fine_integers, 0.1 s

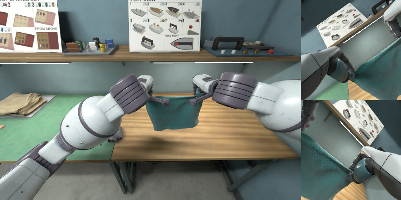R 678 -230 1084, 41 -18 -89, 91 8 41, 2, tips 21 42 154, 25 66 155, 5 63 156. L 677 13 1083, 45 -4 -89, -89 9 -45, 0, tips 21 -46 154, 29 -68 156, 5 -66 155. Base. Head 0 37. Camera 224 0 1402, 80 0 -60, 0 -100 0
67798,-22975,108399,18612,19478,2247,178,2098,4237,15428,2492,6566,15532,533,6345,15566,67678,1344,108325,-18754,20627,-4853,17,2132,-4644,15376,2896,-6766,15550,546,-6636,15491,0,0,0,3,6477

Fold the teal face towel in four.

69876,-22824,107402,18404,19382,3058,0,2417,7164,14381,2826,4614,14763,655,5269,14983,69785,1680,108099,-18433,20348,-5321,0,2379,-7277,14384,2872,-4875,14758,628,-5756,15061,-3,-6,0,-3,6476
